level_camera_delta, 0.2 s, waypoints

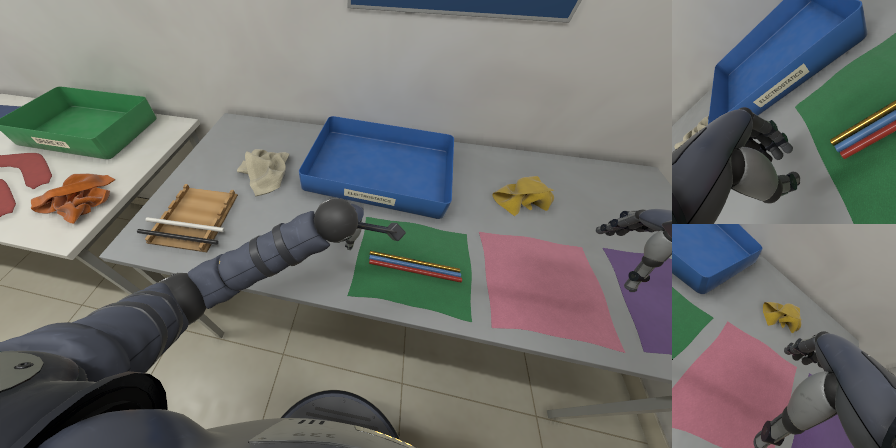R 505 417 254, 0 100 0, 22 0 98, 96, tips 15 -12 123, 21 106 124, 4 106 125, -13 107 122, -28 104 102. L 38 546 379, 0 100 0, -22 0 -97, 24, tips 14 -27 125, 21 -66 126, 4 -66 125, -12 -67 121, -27 -68 109. Base. Head 10 52. Camera 649, 0 79 61, 100 0 0

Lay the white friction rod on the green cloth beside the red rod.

R500500500500499501500 L409500520500500501499t500500500i500501500m500500500r500500500l500500500 B500500499 E500500
